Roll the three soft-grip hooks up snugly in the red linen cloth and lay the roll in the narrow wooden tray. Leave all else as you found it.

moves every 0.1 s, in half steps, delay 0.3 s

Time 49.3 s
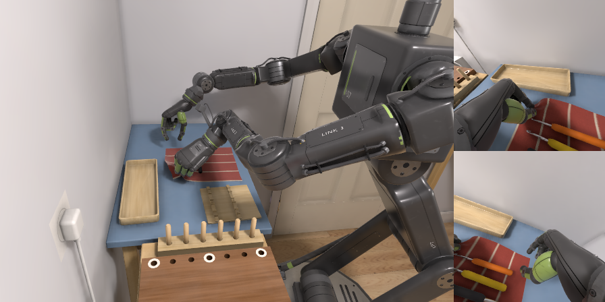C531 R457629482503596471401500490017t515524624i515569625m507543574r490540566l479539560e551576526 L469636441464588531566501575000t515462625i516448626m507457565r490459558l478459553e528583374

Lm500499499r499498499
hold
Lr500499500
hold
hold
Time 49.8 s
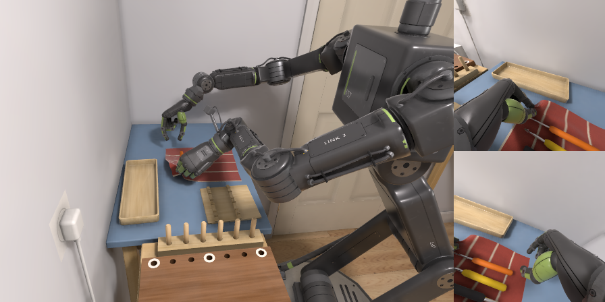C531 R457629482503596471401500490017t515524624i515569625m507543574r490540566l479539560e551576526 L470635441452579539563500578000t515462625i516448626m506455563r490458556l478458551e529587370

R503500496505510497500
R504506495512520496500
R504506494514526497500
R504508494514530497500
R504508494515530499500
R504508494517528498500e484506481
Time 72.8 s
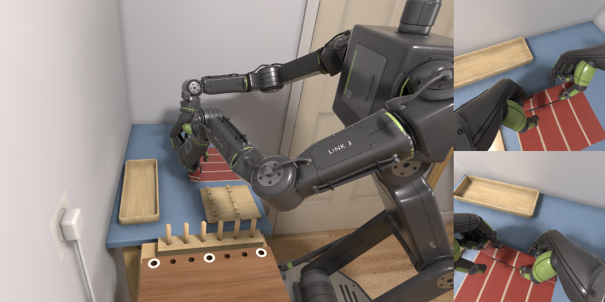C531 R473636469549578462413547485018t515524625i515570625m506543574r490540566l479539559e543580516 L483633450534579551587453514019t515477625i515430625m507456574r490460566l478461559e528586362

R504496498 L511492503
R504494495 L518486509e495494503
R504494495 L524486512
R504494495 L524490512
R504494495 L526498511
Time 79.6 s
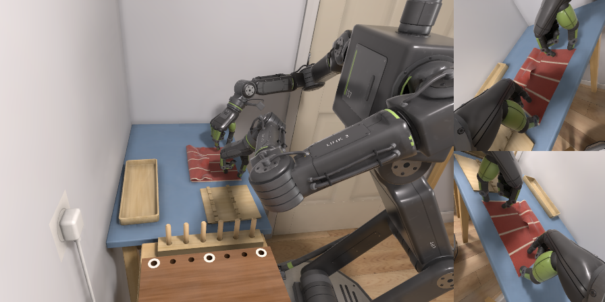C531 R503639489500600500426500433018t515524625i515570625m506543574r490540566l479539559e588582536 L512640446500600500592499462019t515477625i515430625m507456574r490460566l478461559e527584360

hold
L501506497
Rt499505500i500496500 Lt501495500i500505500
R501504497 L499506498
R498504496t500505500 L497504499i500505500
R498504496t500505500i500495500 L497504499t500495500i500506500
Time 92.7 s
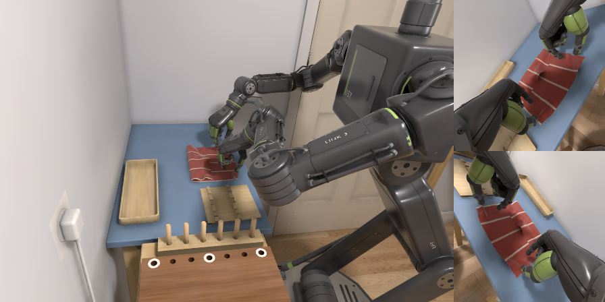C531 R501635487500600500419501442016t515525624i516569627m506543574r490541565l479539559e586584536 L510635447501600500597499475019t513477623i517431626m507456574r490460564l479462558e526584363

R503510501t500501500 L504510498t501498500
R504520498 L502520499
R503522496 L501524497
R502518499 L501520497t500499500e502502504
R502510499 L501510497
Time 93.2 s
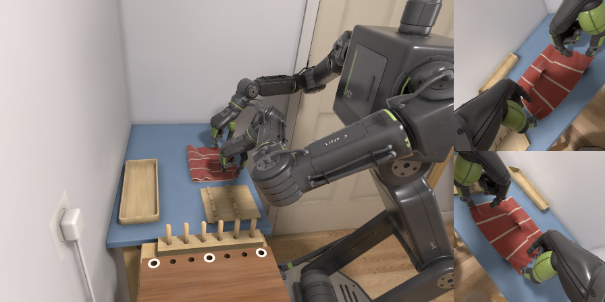C531 R502637488501600500413501450017t515525624i515570626m506543574r490541565l479539559e589585535 L511637447501600500599499487018t515477624i515430626m507456575r490460566l479461560e529587366

L503506496500500500500t500501500i500501500
Ri500500499 Lt500496500i500506499m500500499r500499499l500499499
Ri500499499 Lt501492499i501510498m500500497r500500497l501499498
Lt501490498i501511497l501500497
L501504497t501493499i501506499m500500497r500500497l501500497
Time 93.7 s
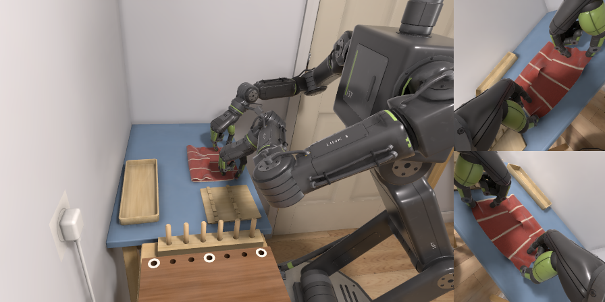C531 R501640488500600500413500450017t515525624i515569626m506543574r490541565l479539559e589586534 L510640447500600500599500487017t515476624i515431626m507456575r490460566l479461560e529587366

Rt500505499i500495499m500500499 Lt500504501i499492502m499500502r500500502l500500502
Rt501509498i501490498m500500497r500500497l500500498 Lt500507502r500500502l500500502
Rt501511498i501489498l501500497 Lt500508501i499491501
Rm500500497r500500497 Lt500507501i499493501m500500501r499500501l500500501
Rm500500497r500500497l501501498 Lt500506501i499494501
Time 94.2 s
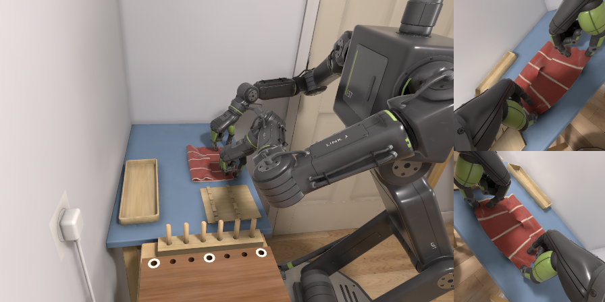C531 R501640488500600500413500450013t515527624i515568625m506543574r490541565l479539559e589586534 L510641447501600500599499487008t515470623i516438624m506456573r491460564l479461558e529587366

Rt499500500i500499500m500500497l500500498 Lt500505501i499495501
Ri500501501m500500497r500500497l500500498 Li499495501
Rt499497501m500500497r500501498l500501498
Ri500503501m500501498 Li499496500
Rt500497501i499503501m500500501r500501501l500500501
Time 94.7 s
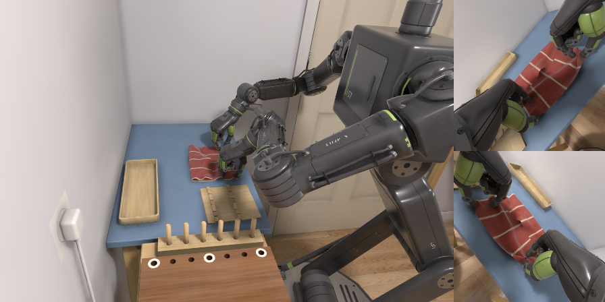C531 R501640488500600500413500450001t516536622i516559623m506543568r490541560l479539555e589586534 L510640447500600500599500487016t515476624i515432625m506456574r490460566l479461559e529587366

Rm500500502r500500502
Ri499503501m500500503r500499503l500499502
Rt500498501m500500503l500500502 Lt500502500i499500500
Rt500500501i500501500r500500502
Rt500505499i500497499m500500501r499500500 L504504495i500501500
R504502500t501508498i501493498m500500497r500501497l501501498 L507504496t501501501
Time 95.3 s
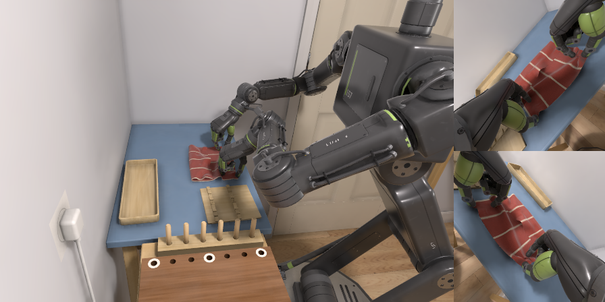C531 R502640488500600500413500450004t515533623i516560624m506544570r490541562l478540556e589586534 L510640447501600500599499487018t515476624i514429625m506456574r490460566l479461559e529587366

R505502502i501493498 L507506496i500502500
R507500501t501506499i501495499m500500497l501501498 L509506495t501501501
Rm500500497r500501497l500500498 L509506495i500502500
R504500500t500503499i500497499m500500497l500500498 L507506496
R505500502t500504499i500495499m500500497r499501497l500500498 L509506495i500502500
R507500501m500501498l500501498 L510506497
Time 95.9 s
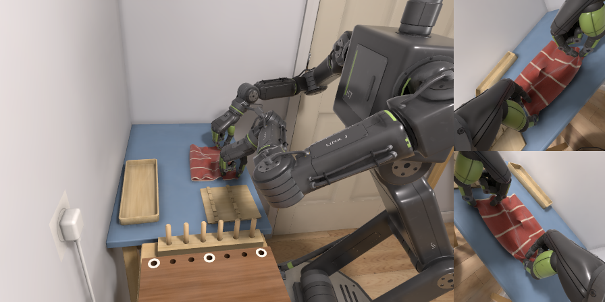C531 R502641489501600500413501450000t516540622i517555623m507544567r491542560l479541554e590586535 L511640447500600500599500487015t515474624i515430625m506456574r490460566l479461559e529588366

R507500501 L510506497i500503500
R507500501t501505498i501494498m500501499 L510506497t500505501
R505500502 L510506497
R505500502 L509506495
Lt500505500
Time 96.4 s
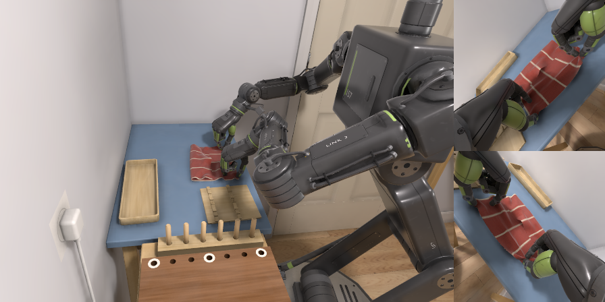C531 R503640489500600500413500450000t516540623i516555624m507544563r490543556l478542551e591585535 L512640447500600500599500487014t515473625i515431626m506457574r490460566l479461559e530588366

Lt500506500
hold
Li501502499
hold
Lt500501500
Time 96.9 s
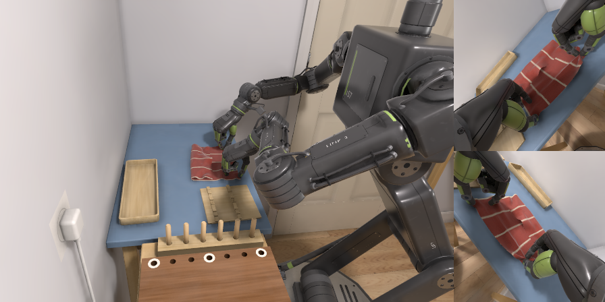C531 R504641490500600500413500450000t516540622i517554623m507545563r490543556l478542551e591584536 L513640447500600500599500487016t515476624i515432626m506457574r490460566l479461559e530588366

Li500499500
Lt499501501
Li499498501
Lt500500501
hold
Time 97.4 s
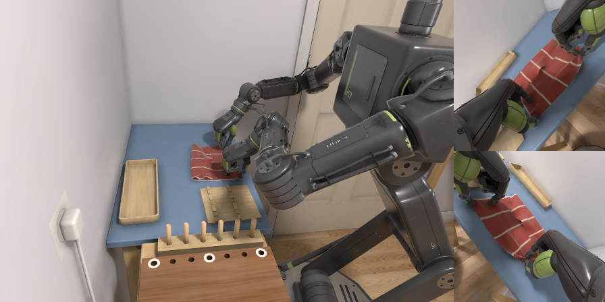C531 R504641490501600500413500450000t516540622i517554623m507545563r490543556l478542551e591584536 L513641447501600500599499487016t515476624i516434625m506457574r490460566l479461559e530588366

hold
hold
L503504496
hold
Li499499500
Lt500500499
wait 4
Li500498500
hold
hold
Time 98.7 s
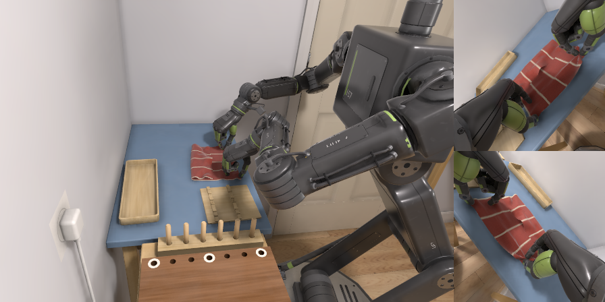C531 R504641490501600500413501450000t516540622i517554623m507545563r490543556l478542551e591584536 L513640447500600500599500487016t515475624i515432625m506456574r490460566l479461559e530588366

Lt500499501
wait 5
L503504496499500498500i499500500
L504504495
L506504495t500501500
L509504495i500501500
L509504495
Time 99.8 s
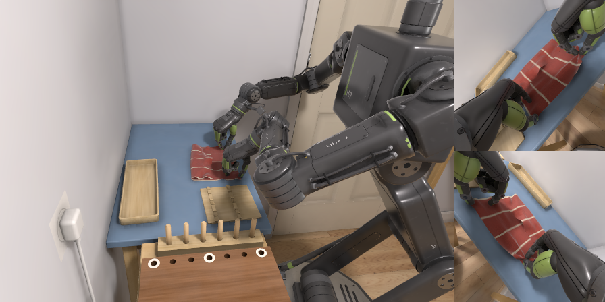C531 R504641490501600500413501450000t516540622i517554623m507545563r490543556l478542551e591584536 L513640447501600500599499487015t515474625i515431625m506456574r490460566l479461559e530588366

L509504495t500502500i500502500
L509504495i500503500
L509504495
L509504495t500494500i500507500
Lt500494500i501507500
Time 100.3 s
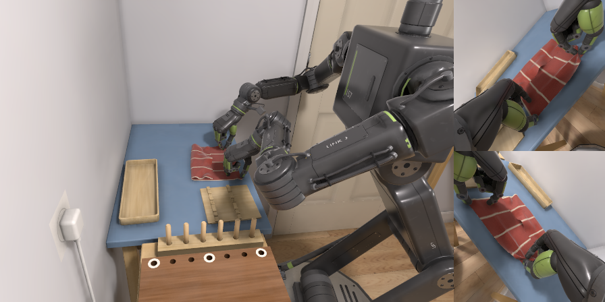C531 R504641490501600500413501450000t516540622i517554623m507545563r490543556l478542551e591584536 L514640447501600500599499487017t515475625i515429626m506456574r490460566l479461559e530589366

Lt500494500i501508500
L506506495t500495500i501509499
Lt500495500i501510499
Lt500495500i501509499
Lt500495500i501508500
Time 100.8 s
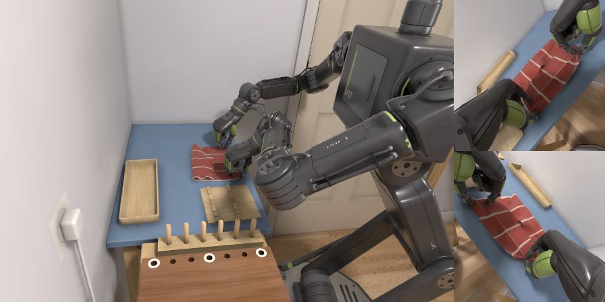C531 R504641490501600500413501450000t516540622i517554623m507545563r490543556l478542551e591584536 L515640447501600500599499487009t515469625i515433627m506456574r490460566l479461559e530589366

Lt501490497i502513496m500500499r500499499
Lt502478491i504526489m500500497r500500497l500500497
Lt502477490i504525488l501500497
Lt501483493i502518492m500500497r500500497
Lt500485494i501517493m500500497r500500497l501499498
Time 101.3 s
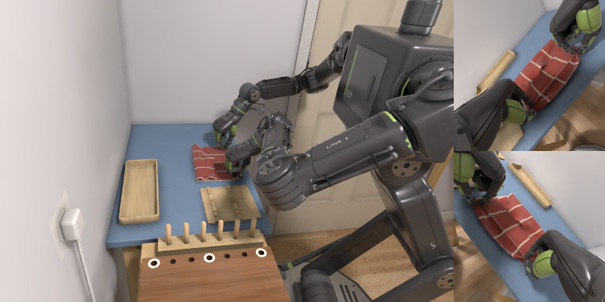C531 R504641490501600500413501450000t516540622i517554623m507545563r490543556l478542551e591584536 L515640446501600500599499487000t516460623i517446625m506456574r490460565l479461559e530589366

Lt499487495i499515494m500500497l501500498
L504504498t500489496i498512495m500500497r500500497l500500498
Lt503492497i502510496m500500497r500499497l500500498
Lt503495498i502508497m500500497l500500498
Lt503497499i501506498m500500497r500499498l500499498
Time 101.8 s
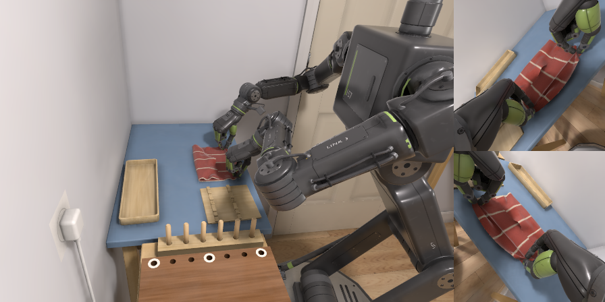C531 R504641490501600500413501450000t516540622i517554623m507545563r490543556l478542551e591584536 L516640447501600500599499487000t513459623i516446625m506456569r490460561l479460555e530589366

R502498499 L503502496t503494499i501508497r500499498
R502492499 L504494498t503492498i501510496m500499498l500499499
R501484497 L502486499500502500500r500499499l500499499
R499476494501494502500 L497478499500510500500r500499499
R497472495501490502500 L492474497499516503500m500500499
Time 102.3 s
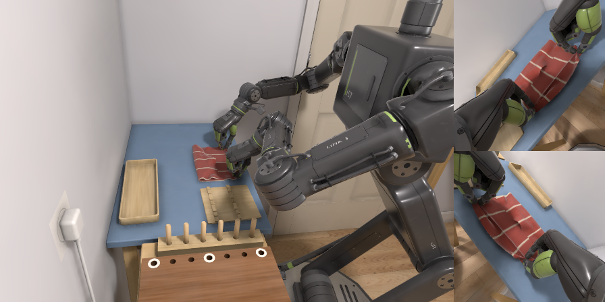C531 R504640490501600500413501450000t516540622i517554623m507545563r490543556l478542551e591584536 L516640446502600500599498487000t513458623i517446625m506456564r490459557l478459552e530589366

R497472495500488500500 L490472498499518503500r500499499
R497476495500490500500 L493476499501516502500
R498486496500494500500 Le490486494
L502496499
hold
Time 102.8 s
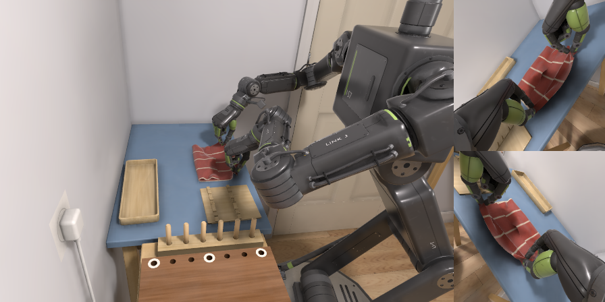C531 R503635489500600501417500444000t516540622i517554623m507545563r490543556l478542551e589582537 L514635447500600499597500476000t514459623i516447625m506455563r490458556l478459551e528586364

hold
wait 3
R501500497
hold
hold
R492480497501494493500 L491480496503498492500
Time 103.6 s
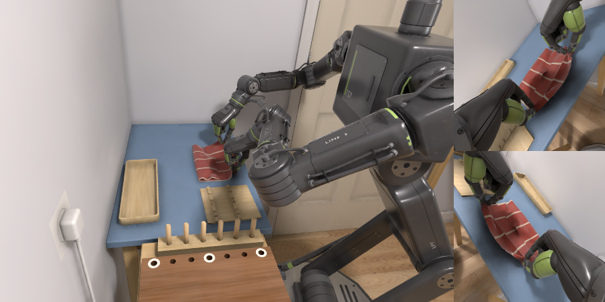C531 R503634489500600500418500443000t516540622i517554623m507545563r490543556l478542551e589581538 L513634447500600500597500474000t514459623i516447625m506455563r490457556l478459551e527584363

R479462495503490483500 L477460494504498482500
R456454489505494475500 L454454490504498473500
R438456484507500470500 L438458484506498468500
R427462484507502465500 L428464483507496465500
R426470482509504464500 L428474483508496462500
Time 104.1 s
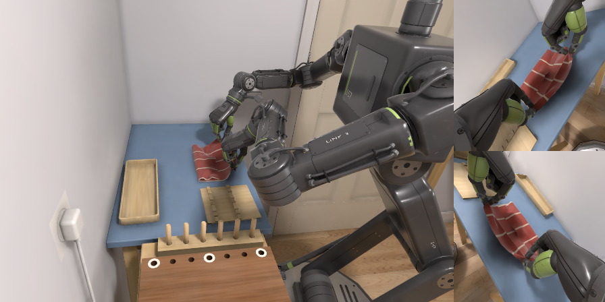C531 R500629488509600502421508439000t516540622i517554623m507545563r490543556l478542551e578582535 L510629446509600502596492475000t514459623i516447625m506455563r490457556l478459551e525581361

R428484483509504464500 L430486482509498464500
R432496485510502466500 L435498483507498465500e490478516
R439504486508502471500 L441506485505498470500e489478528
R444508488508504476500 L449510488503498476500
R454512490506504481500 L458512488504498482500
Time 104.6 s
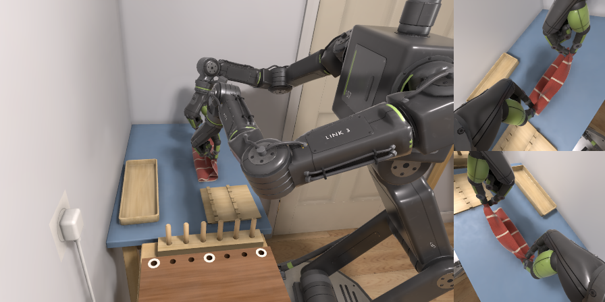C531 R483623485538592507426535442000t516540622i517554623m507545563r490543556l478542551e551583521 L493622443538592508590465476000t514459623i516447625m506455563r490457556l478459551e522576360

R464510491505502488500 L466510490503498487500e496482531
R482506496 L480506492501498493500e495482521
R496500497502500499500
hold
hold
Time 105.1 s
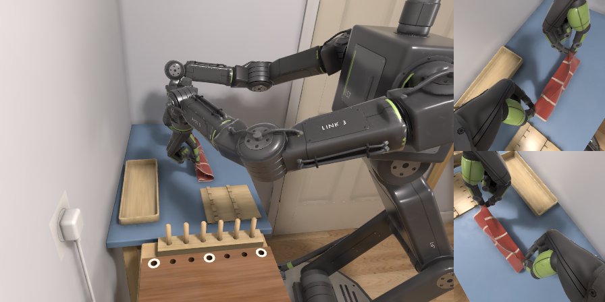C531 R469625482557581512435554446000t516540622i517554623m507545563r490543556l478542551e530574502 L480625440557581511581446476000t514459623i516447625m506455563r490457556l478459551e520571367

hold
hold
hold
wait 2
R494502496499502507500t500503499i500498499m500500501 L495506496497498508500t502495498i501506498r499500501
R487510496498502514500t499490502i499510502m500498503r500500503l500499501 L486512494496498513500t501509501i499492501m500501505r500500503l500500502
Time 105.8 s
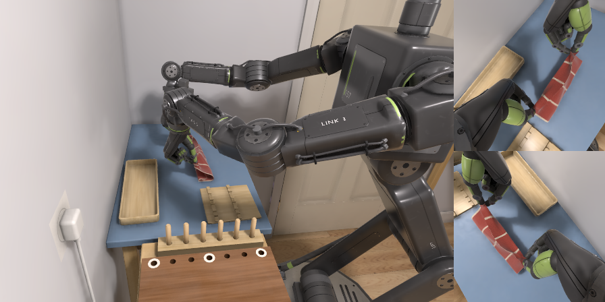C531 R468625482558581512435554446000t516540622i517554623m507545563r490543556l478542551e529573501 L479625440558581512581446476000t514459623i516447625m506455563r490457556l478459551e520570368

R484514495498502519500t499476502i498524502m500500506r500498508l500499504 L483514493494498519500t501525501i498476501m500501509r500502508l501503505e499496498
R484516495497504524500t499472502i498527502m500499506r500499506l501498505 L481514494494496523500t501529501i498471500m500500507r500501506l501502504e499496494
R482514496498506530500i499519500r500499503l500499504 L482514491492494529500m500500503r500501503l500501503
R482514496498508535500i500508500m499500506r500500502 L483514493490492534500m500500502r500500502l500500502
R485510497496508536500r500500502l500500502 L485510492489492535500m500500503r500500502
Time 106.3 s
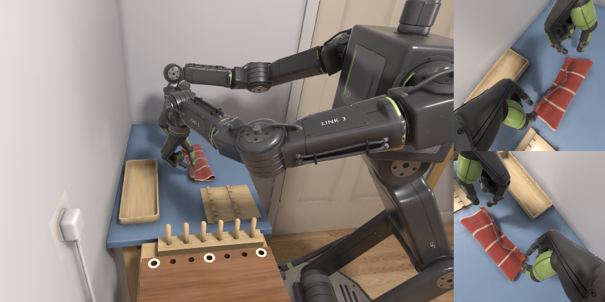C531 R464629481547588509427544447025t515520625i515575626m507544568r490541562l478540555e532576503 L475629439546588509588456480023t515480625i515426626m506456571r490459562l479461555e520570367

R487508496494508537500r500500502 L486506494490492534500m500500503r500500502l501500502
R487502496494508537500m500500501r500500502l501500502 L486504494491492536500r500500502
R492498497495508534500r500499501 L493498495493492535500l500500502
R517482503496506527500r500499501 L518482500494492528500r500501501
R545472509497506520500l500499501 L547472508497494520500l500500501e497496495
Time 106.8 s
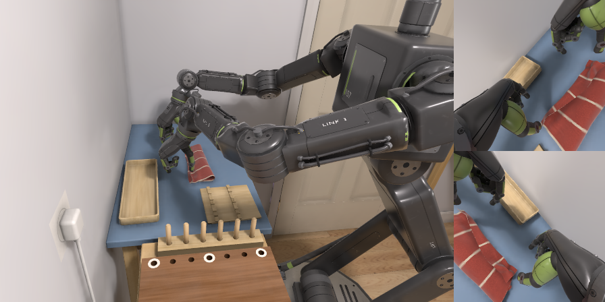C531 R458632480519598504415518451038t515510625i515583626m506544574r490541565l478540558e541583509 L469633437519598504598481489038t515490624i514417625m506456574r490459565l479461558e520571364

R570482514499504512500 L569482516497496511500
R582500515 L578500521
R573508510500502500500 L572508522499498498500
R557506507 L556508517
R532504502 L530504507
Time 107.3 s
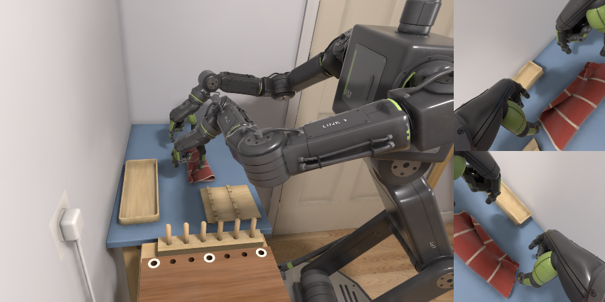C531 R467629482500600501410500455038t515510625i515583626m506544574r490540566l478539559e557588520 L479630439500600500600500495038t515490624i514417625m506456574r490460566l478461560e520572362

R511500499 L511500499
hold
hold
hold
hold
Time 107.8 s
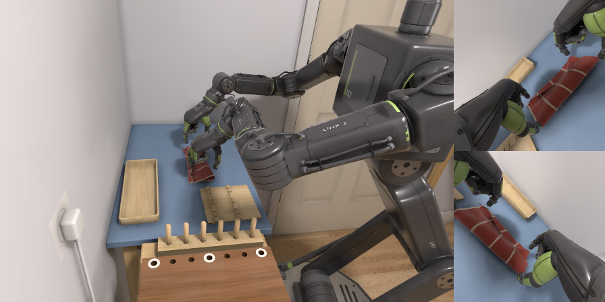C531 R477631484500600500410500456038t515510625i515583626m506544574r490540566l478539559e567588527 L488631442501600500600499496038t515490624i514417625m506456574r490460566l478461560e522576364

hold
R503498501 L501496502
hold
L502498499
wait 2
R502496490494500501500 L497496499509498509500
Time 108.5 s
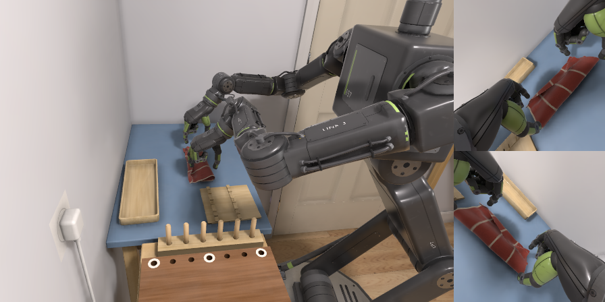C531 R477631484500600500410500456038t515510625i515583626m506544574r490540566l478539559e567588527 L488631443501600500600499496038t515490624i514417625m506456574r490460566l478461560e522576365

R502496481487500505500 L493496499518498518500
R501496475481502507500 L491498500523498520500e503512471
R500496473477502507500 L487496502524498521500
R499496471475502508500 L487496500525498523500
R497496472476502510500 L487496502525498523500
R499498471475502508500 L487500502525498523500
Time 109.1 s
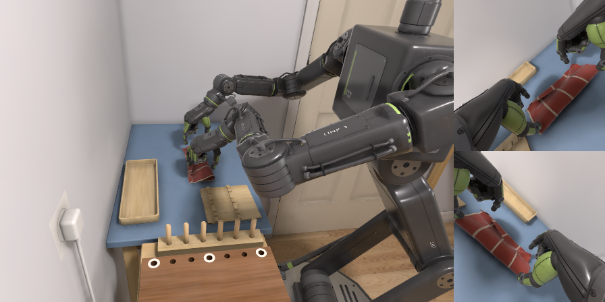C531 R477631481497600492410494457038t515510625i515583626m506544574r490540566l478539559e569590527 L486631443491599510600509497038t515490624i514417625m506456574r490460566l478461560e523578361

R500498473475502508500 L487500502525500523500
R500498473475502508500 L482508500517500516500
R501500470477500507500 L476514501508500507500
R501498475481500507500 L474516502504500503500
R499498480485500505500 L476516501e498498510
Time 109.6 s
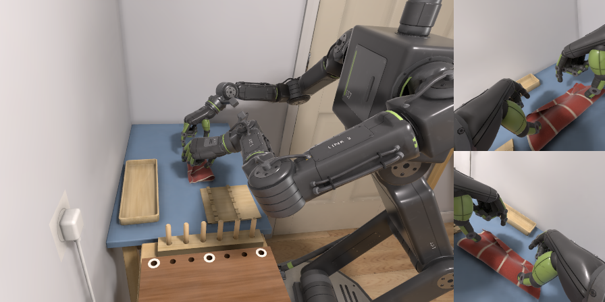C531 R476630472489594467410476463038t515510625i515583626m506544574r490540566l478539559e574595524 L481631445469589534595531504038t515490624i514417625m506456574r490460566l478461560e527585354

R495500485 L478508500e497494511
R493504486 L478500500e496492509
R491504487 L477494503
R490504489 L476492506
R490504489 L475490508
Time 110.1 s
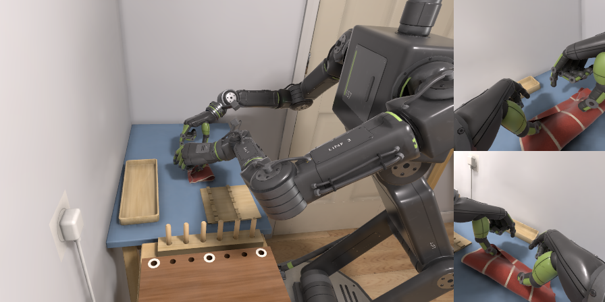C531 R475630467485588454411467467038t515510625i515583626m506544574r490540566l478539559e575598521 L474635446468588536594533505038t515490624i514417625m506456574r490460566l478461560e527585356

R491504491 L476492510
R492504493 L476496510
R490504494 L479498506
R484504495 L487500497
R477504498 L496502488
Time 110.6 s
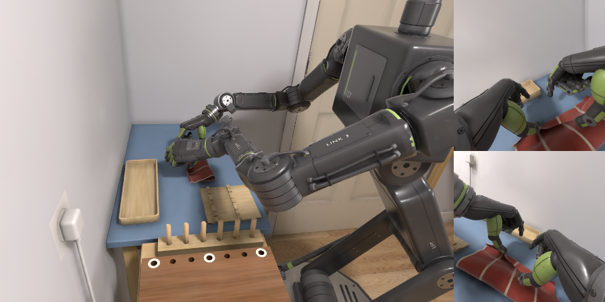C531 R472632464485588454411468467038t515510625i515583626m506544574r490540566l478539559e572599519 L467633448468588536594533505038t515490624i514417625m506456574r490460566l478461560e526583359

R471502504 L500504482
R469498509 L500504482
R469498518499502503500 L500502482e497496490
R472500523 L502502481
R472500525500500500500 L502502481
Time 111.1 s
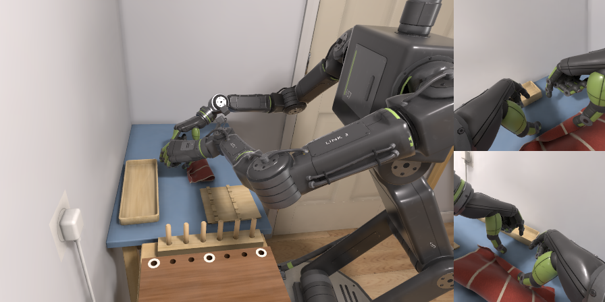C531 R466634464485588454411468467038t515510625i515583626m506544574r490540566l478539559e567599515 L464634448468588536594533505038t515490624i514417625m506456574r490460566l478461560e526583360

R473500527 L502502481
R474502529 L503500479
R477502530 L503500479
R478502527 L503498480
R481498525503500501500 L502496481499500498500
